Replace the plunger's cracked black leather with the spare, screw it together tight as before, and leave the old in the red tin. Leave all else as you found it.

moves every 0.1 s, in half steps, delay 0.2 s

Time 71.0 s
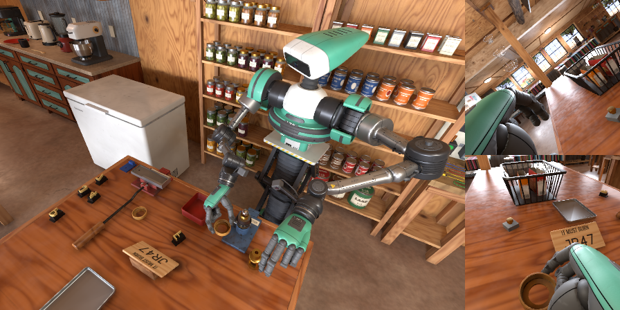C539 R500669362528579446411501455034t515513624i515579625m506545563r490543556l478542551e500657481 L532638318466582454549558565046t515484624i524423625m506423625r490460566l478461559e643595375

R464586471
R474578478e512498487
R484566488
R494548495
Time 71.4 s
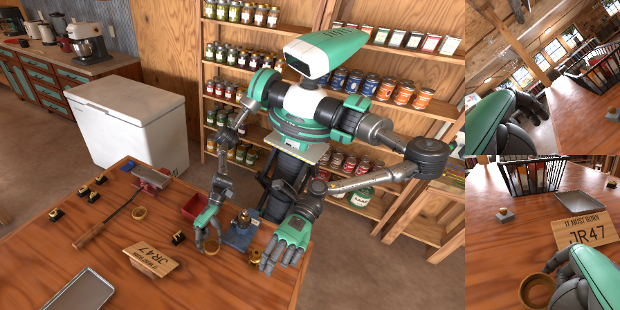C539 R492686354529579446411500454034t515513624i515579625m506545563r490543556l478542551e503657478 L532638318466582454549558565046t515484624i524423625m506423625r490460566l478461559e643595375

R500530500
R500516500
hold
hold
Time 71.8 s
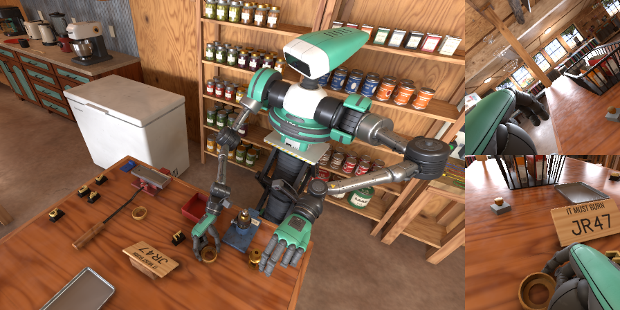C539 R491694353528579445411500454034t515513624i515579625m506545563r490543556l478542551e505657477 L532638318466582454549558565046t515484624i524423625m506423625r490460566l478461559e643595375

hold
Rt500507500i501494500
Rt500502500i500498500
Rt500499500i500501500
Ri500501500
Rt500498500i500502500
Rt500497500i500503500
R500504503t499494500i499507500m500499502r500499501l500499501
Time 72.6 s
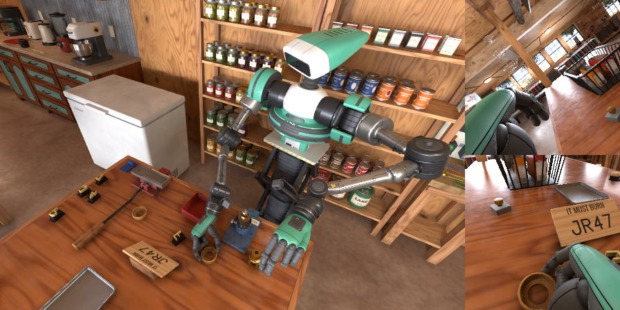C539 R490695353528579445411500454036t516511624i515580625m506545563r490543556l478542551e505657476 L532638318466582454549558565046t515484624i524423625m506423625r490460566l478461559e643595375

Rt499492500i500510500m500499506r500500503
Rt499492500i500510500m500498507r500499505l500499504
Rm500499507r500497505
Ri499503499m500500505r500498505l501499506
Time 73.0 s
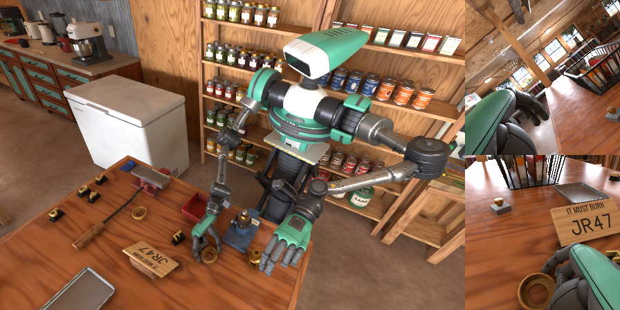C539 R491695353528579445411500454043t516507624i515586626m506544565r490543557l478541551e505657477 L532638318466582454549558565046t515484624i524423625m506423625r490460566l478461559e643595375

Rt498501500i499501500m500501504r500499505l501499506
Rt499507500i500495500m500501501r500500503l501499503
R497496506t499511500i500490501m500500497r500501498l500500498
R495486511r500500497l501500497
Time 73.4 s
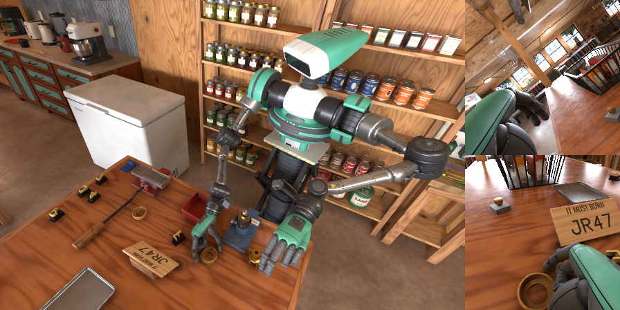C539 R490695353528579445411500454051t516502624i515592625m506543573r490540564l479539558e505657477 L532638318466582454549558565046t515484624i524423625m506423625r490460566l478461559e643595375

R488470522i500493500m500500497r500500497 L500500500
R485454530t500494500i500505499m500500504r500500502l500500502
R490440540r500500502l500500502
R502430545r500500502
